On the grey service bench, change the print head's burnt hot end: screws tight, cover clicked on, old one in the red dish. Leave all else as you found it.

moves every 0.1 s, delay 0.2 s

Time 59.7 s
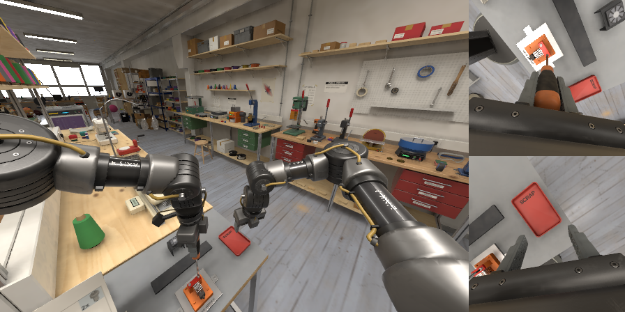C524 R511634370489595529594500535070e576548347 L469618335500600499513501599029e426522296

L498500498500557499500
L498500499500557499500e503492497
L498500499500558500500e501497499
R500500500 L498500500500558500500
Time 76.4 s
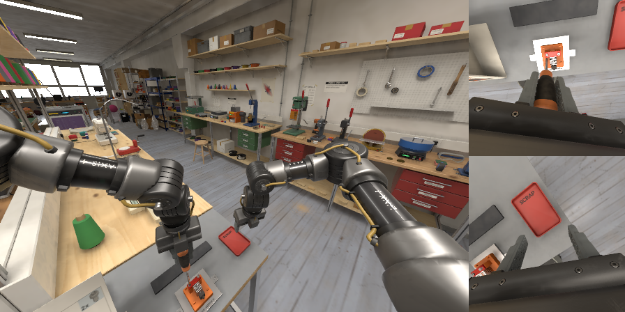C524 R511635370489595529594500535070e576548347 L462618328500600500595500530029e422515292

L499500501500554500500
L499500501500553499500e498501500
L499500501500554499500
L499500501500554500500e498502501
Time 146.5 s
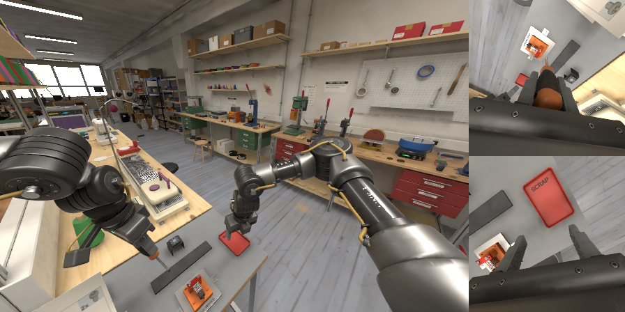C524 R501637361490597522590499543073e563545349 L442594319519597516411510545031e378519273

R461508466493490496500e450504494 L464467475507500492500
R461508466493490496500e449503491 L464467475507500492500
R460508466493490496500 L464468476507500492500
R461509466494490496500 L463469476506500492500
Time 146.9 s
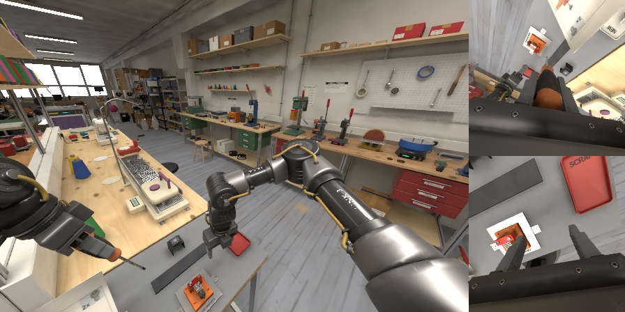C524 R487640349494599513584498554073e543547348 L429583310529592525413515546031e360521249

R467514471495492497500 L462468476506500492500
R476518479496494498500 L465469477506500492500e486515449
R488513489 L479480486504500495500e493508467
R497505496499499500500 L494492496e498503489
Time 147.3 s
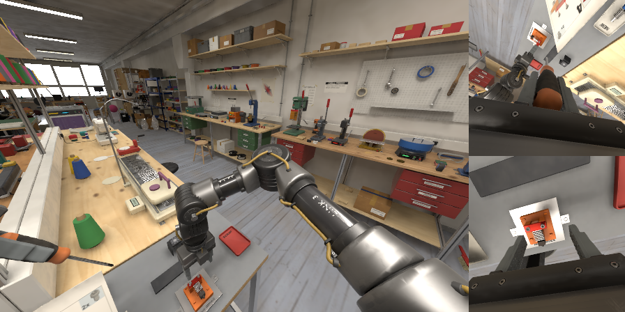C524 R469644334499600502574499567073e524550344 L411567299541584535415521548031e349527225

R502501501
hold
hold
hold
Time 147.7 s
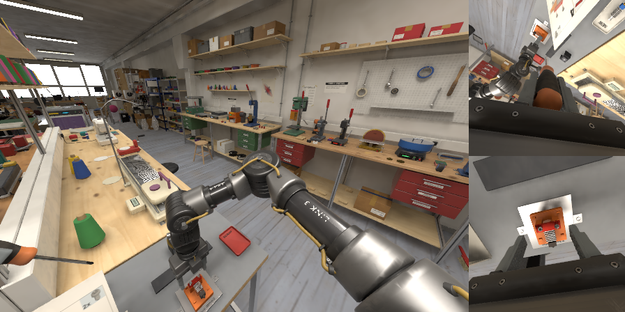C524 R465648331500600500573500569073e520553343 L405563295545581538416524549031e347529218

L498499498
R499499499 L499499498
L500500499
hold
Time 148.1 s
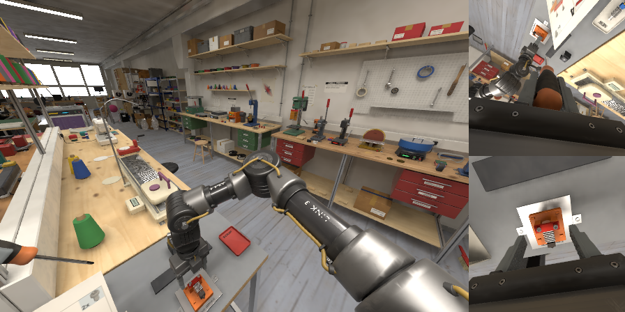C524 R465648331500600500573500569073e520553342 L405563295545581538416524549031e347529217

hold
hold
R500512499500500500488
R501524500
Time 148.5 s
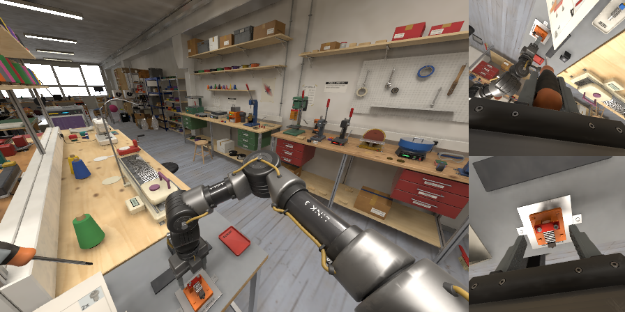C524 R465648331500600500573500569073e519553342 L405563295544581537416523549031e346529217

R501523500
R500513501
hold
hold
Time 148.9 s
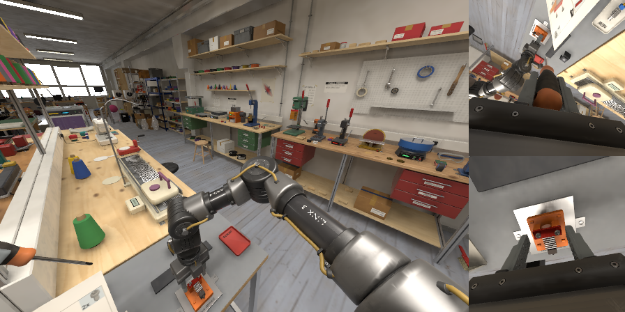C524 R465654331500600500573500569061e519558342 L405563295545581538416524549031e346529217

hold
R500500500500500500460
R500500500500500500460
R501500500500500500460
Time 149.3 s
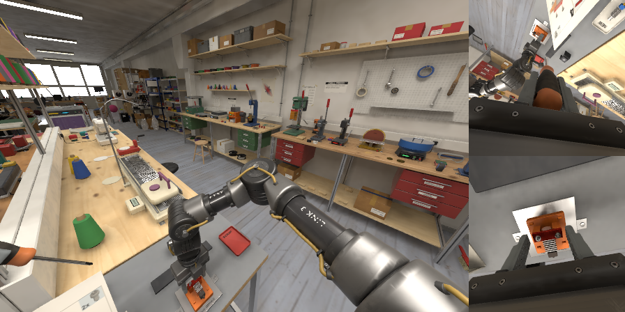C524 R465656331500600500573500569061e518559342 L405563295545581538416523549031e346529217

R501500500500500500460
R500500500500500500490
R500500499500500500490
R500500500500500500490
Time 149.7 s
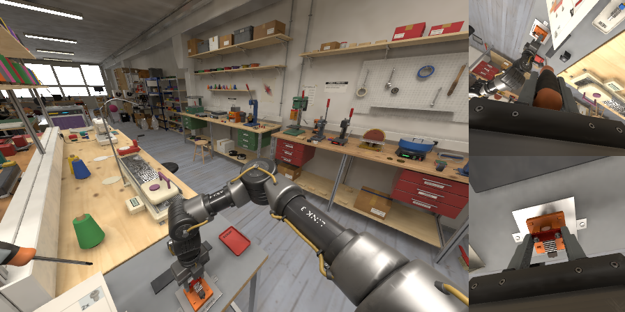C524 R465656331500600500573500569047e519559342 L405563295545581537416524549031e346529217

hold
hold
hold
hold
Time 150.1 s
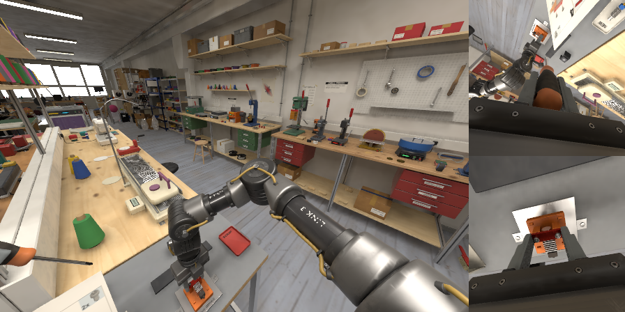C524 R465656331500600500573500569047e518559342 L405563295545581537416524549031e346529217

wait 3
R501500501
hold
hold
R501500500
hold
hold
R500496500
R500493500
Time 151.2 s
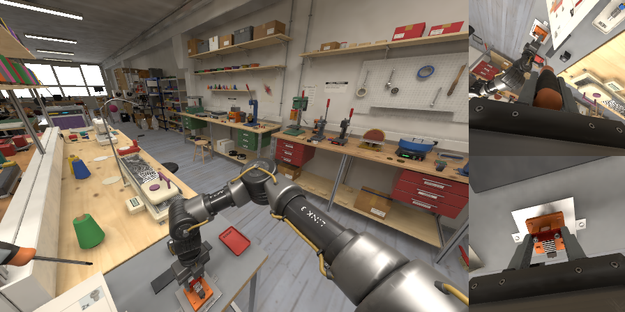C524 R465656332500600500573500569047e519559342 L405563295545581537416524549031e346529217

hold
hold
R501496499
hold
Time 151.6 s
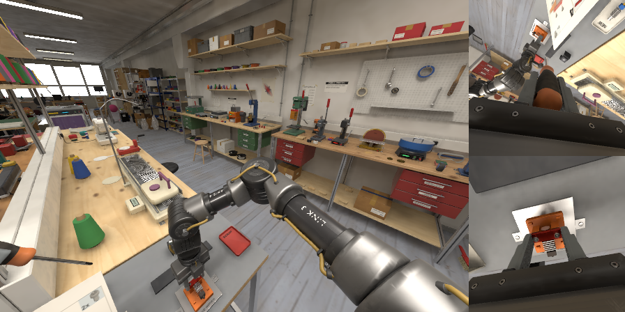C524 R466655331500600500573500569047e519558342 L405563295545581537416524549031e347529217

hold
R501498501
R508488504
R519479507
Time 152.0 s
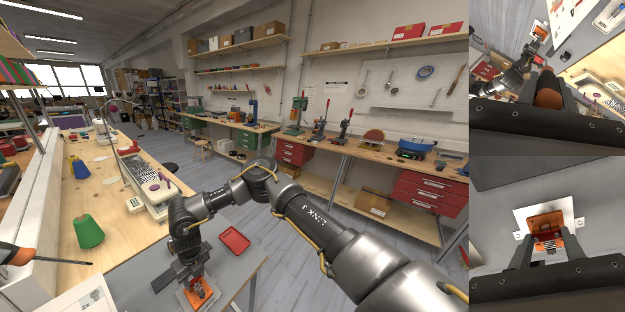C524 R465654332500600500573500569047e519558342 L405563295544581538416523549031e346529217

R534483512
R547494516e544490514
R553501519
R554502520
